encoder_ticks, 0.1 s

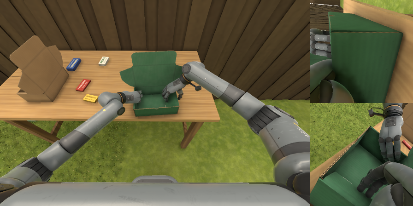R joints 45 39 -47 81 87 -72 -60, 581 -109 54, 0 -6 -100, -8 99 -6, 59, tips 17 10 123, 27 84 125, 6 86 125, -16 84 121. L joints 12 37 -36 103 41 -32 -67, 605 121 41, 75 3 -66, -4 100 0, 4, tips 16 -35 124, 24 -55 124, 6 -55 124, -13 -54 121. Torso joints 679. Base. Head 0 54. Camera 121 0 644, 59 0 -81, 0 -100 0
2561,2488,1513,2966,3039,1233,1369,59,17,10,123,27,84,125,6,86,125,-16,84,121,2187,2470,1635,3222,2515,1686,1285,4,16,-35,124,24,-55,124,6,-55,124,-13,-54,121,679,0,0,2048,2049,2665

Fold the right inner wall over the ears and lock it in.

2570,2485,1479,2972,2980,1245,1389,52,17,16,123,27,80,125,6,84,125,-16,79,121,2183,2469,1632,3214,2517,1704,1273,0,20,-63,112,23,-43,118,6,-47,121,-13,-49,119,678,0,0,2048,2048,2664
